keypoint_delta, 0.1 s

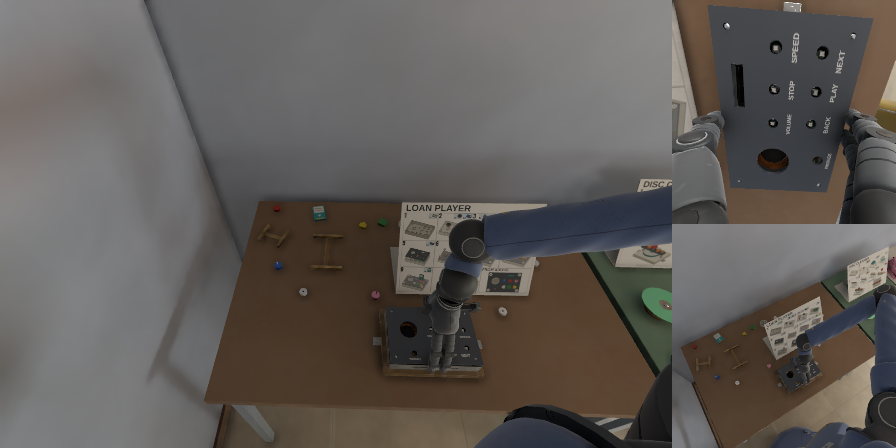R 260 858 377, 1 100 0, -2 0 -100, 152, tips 0 -90 177, 15 88 178, -15 88 178. Base. Camera 923, 0 74 67, 100 0 0

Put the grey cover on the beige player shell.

R500502500499501488500501512t500523506i500483505m500484505
